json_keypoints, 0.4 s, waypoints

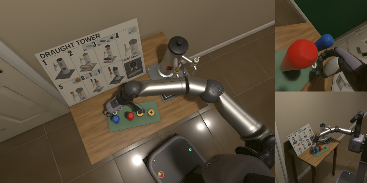R 538 197 840, 0 0 -100, 19 98 0, 32, tips 13 17 105, 20 62 105, 6 62 106, -8 34 55. Base. Camera 371 255 1668, 21 -24 -95, -60 -80 7
{"arm": {"points": [537.8, 197.0, 960.0, 533.3, 171.0, 840.1, 543.0, 222.0, 839.9], "thumb": [12.9, 17.3, 104.6], "index": [19.9, 61.7, 105.0], "middle": [5.6, 62.0, 105.5], "ring": [-8.2, 34.1, 55.5]}, "base": [0.0, 0.0, 0.000]}

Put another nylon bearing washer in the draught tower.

{"arm": {"points": [537.6, 196.7, 938.9, 534.6, 178.0, 818.9, 541.5, 214.4, 818.8], "thumb": [12.9, 27.3, 104.6], "index": [19.9, 50.7, 105.0], "middle": [5.6, 51.0, 105.5], "ring": [-8.2, 34.1, 55.6]}}
